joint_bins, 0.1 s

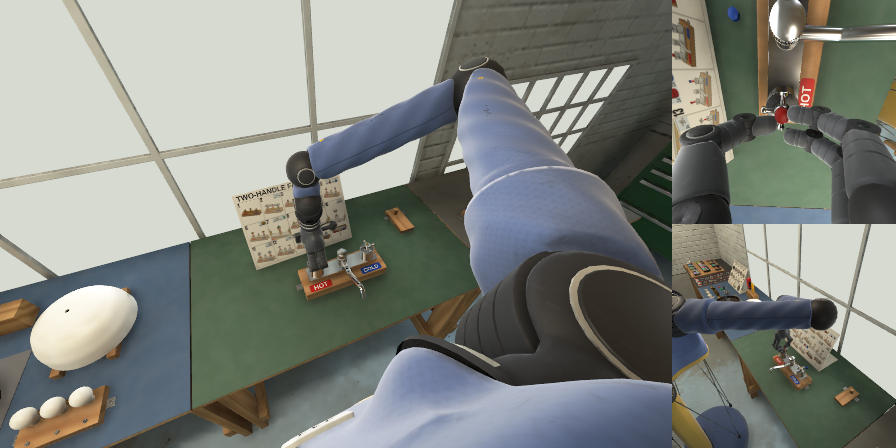R joints 95 51 -117 122 -68 -9 -9, 599 -288 137, 0 0 -100, -98 21 0, 9, tips 0 -20 159, 15 13 161, -15 10 160. Torso joints 883. Base. Camera 123 -54 851, 58 -40 -71, -57 -82 0

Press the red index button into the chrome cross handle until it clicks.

128 128 128 128 128 128 128 7 128 131 127 128 125 128 128 131 127 128 128 128 128
